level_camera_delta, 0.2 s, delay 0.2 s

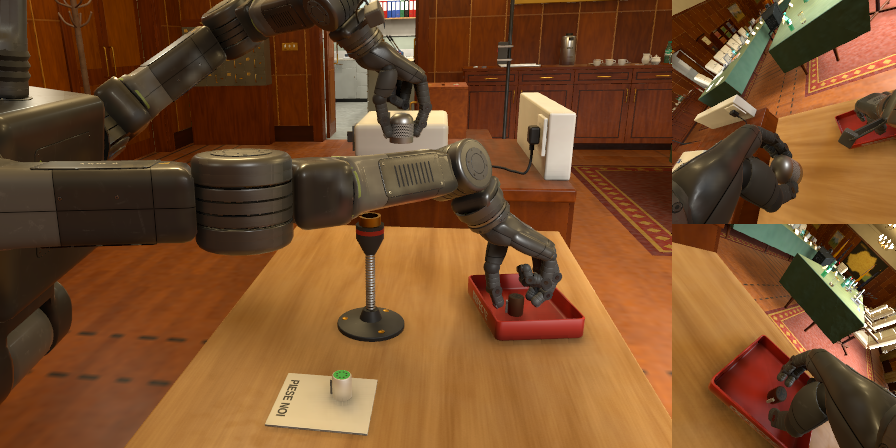R 250 355 747, 1 100 0, 99 -1 17, 38, tips 15 20 125, 24 74 125, 7 73 125, -10 40 66, -22 39 60. L 101 134 913, 0 100 0, -93 0 -36, 29, tips 15 -24 124, 24 -68 125, 7 -69 125, -10 -43 56, -22 -42 51. Base. Camera 1187, -1 30 95, 100 3 0

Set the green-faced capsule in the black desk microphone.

R495455497500500500501t500500500i499501500m500500500r500500500l500500500 L500500500500500500485t503470489i497516495m499515494r499500500l501501501 B500500500
